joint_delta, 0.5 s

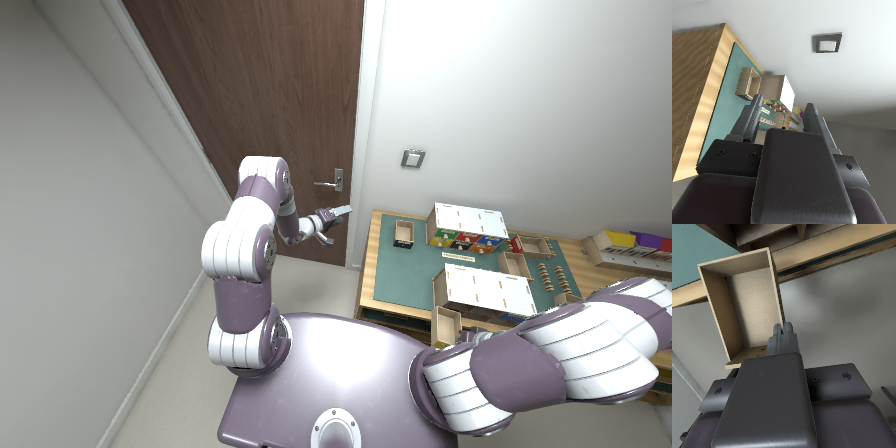R joints 59 42 46 108 -29 -24 -26, 224 -375 130, 21 3 -98, -9 -99 -5, 2. L joints 8 39 37 101 -50 -70 78, 530 90 320, 71 -63 -31, 5 -39 92, 60. Torso joints 934. Base. Camera 14 13 971, 58 12 -81, 20 -98 0

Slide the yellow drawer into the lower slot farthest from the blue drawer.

R595525424492309488536498 L500501499499500501501500 B500500500
